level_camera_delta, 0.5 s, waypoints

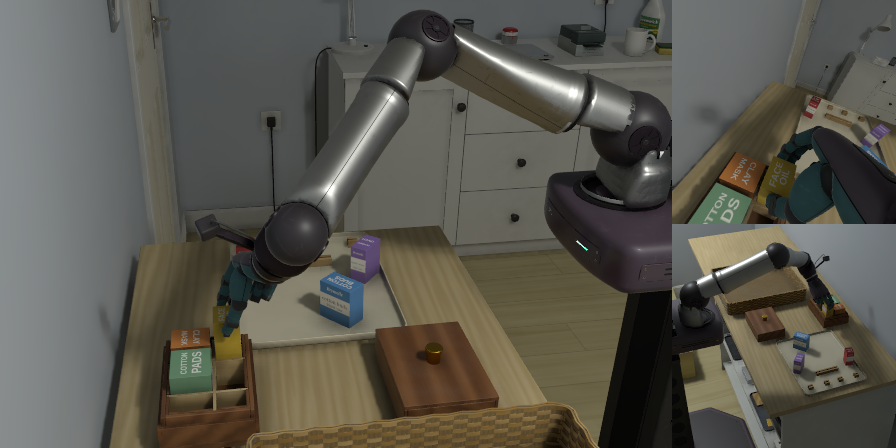R -153 611 930, -37 93 -4, -14 -1 99, 41, tips 15 18 124, 24 74 125, 6 74 125, -10 42 56, -22 42 51. Base. Camera 725, 0 45 90, 100 0 0

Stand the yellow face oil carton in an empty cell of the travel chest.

R500514500498498501486t501512498i500494499m500496498r501499501l501500500 B500500500
